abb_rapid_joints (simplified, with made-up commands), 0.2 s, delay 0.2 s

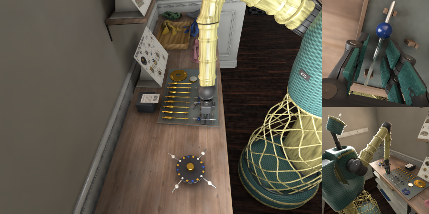R joints 124 2 12 121 -73 -12 98, 582 -136 32, 0 0 -100, -36 -93 0, 30. Torso joints 721. Camera 869 554 966, -4 -68 -73, -97 20 -13
MoveAbsJ [124.1,2.5,12.2,121.0,-72.5,-12.0,97.8], v10, fine, tool0;
g_MoveTo 29.6;
Set_torso [721.0];

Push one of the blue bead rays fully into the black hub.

MoveAbsJ [124.0,2.5,12.1,121.0,-72.5,-11.9,97.8], v10, fine, tool0;
g_MoveTo 0.0;
